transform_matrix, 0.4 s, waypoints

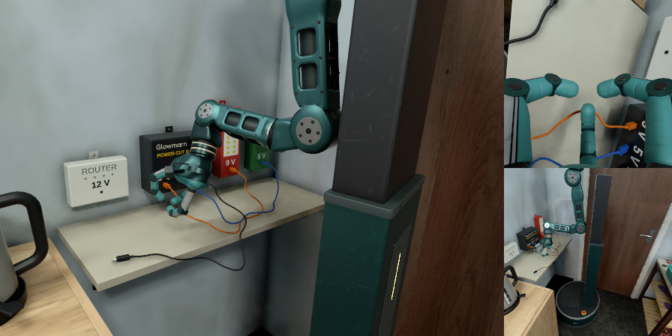R 341 102 90, 52 25 -81, 81 -45 38, 26, tips 0 -21 137, 18 10 136, -18 11 136. Base. Camera -286 631 433, 56 -78 -29, -80 -59 5
matrix: 0.274 0.807 0.523 0.341 0.855 -0.454 0.252 0.102 0.441 0.378 -0.814 0.090; gripper: 0.026; thumb: 0.000 -0.021 0.137; index: 0.018 0.010 0.136; middle: -0.018 0.011 0.136
base: 0.000 0.000 0.000

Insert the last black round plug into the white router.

matrix: -0.074 0.968 0.241 0.319 0.906 -0.036 0.422 0.206 0.417 0.249 -0.874 0.056; index: 0.018 0.010 0.137; middle: -0.019 0.011 0.137
